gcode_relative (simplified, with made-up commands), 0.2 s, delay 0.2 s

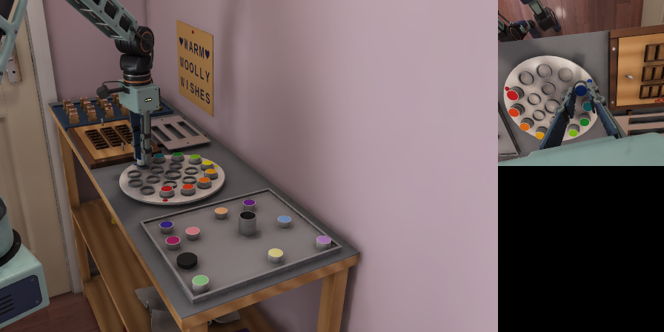R 500 245 53, -1 0 -100, 9 100 0, 26. Camera -102 -724 568, 64 63 -44, 71 -70 3

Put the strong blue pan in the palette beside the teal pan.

G91 G1 X0.0 Y0.0 Z-2.6 A0.0 B0.0 C0.0 S15.5
